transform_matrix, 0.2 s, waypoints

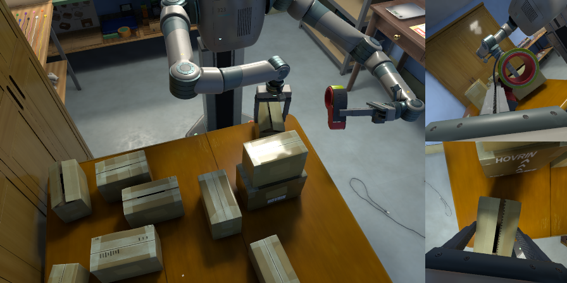R 482 54 144, 0 0 -100, -25 -97 0, 104. L 618 277 248, -24 -97 0, -82 20 -53, 3. Base. Camera 1307 -359 1085, -63 12 -77, 24 97 -4
right matrix: 0.969 -0.246 -0.003 0.482 -0.246 -0.969 -0.002 0.054 -0.002 0.003 -1.000 0.144; gripper: 0.104
left matrix: -0.516 -0.823 -0.237 0.618 0.122 0.203 -0.972 0.277 0.848 -0.530 -0.005 0.248; gripper: 0.003
base: 0.000 0.000 0.000

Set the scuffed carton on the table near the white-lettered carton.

right matrix: 0.971 -0.239 0.006 0.484 -0.239 -0.971 -0.001 0.096 0.006 0.000 -1.000 0.123; gripper: 0.102
left matrix: -0.507 -0.829 -0.237 0.620 0.123 0.202 -0.972 0.275 0.853 -0.522 -0.001 0.251; gripper: 0.000
